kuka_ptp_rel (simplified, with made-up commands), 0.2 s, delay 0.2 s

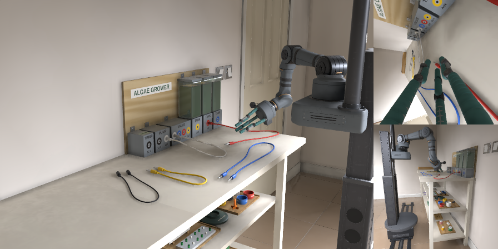R joints 75 -39 75 101 -75 -76 -125, 514 -123 925, 47 77 -44, 63 -64 -44, 29. Torso joints 866. Base. Camera -341 1592 1414, 55 -80 -24, -83 -56 -1

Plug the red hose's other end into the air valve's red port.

PTP_REL {A1 -0.36, A2 0.26, A3 1.27, A4 -1.28, A5 -0.97, A6 -0.51, A7 -0.06}
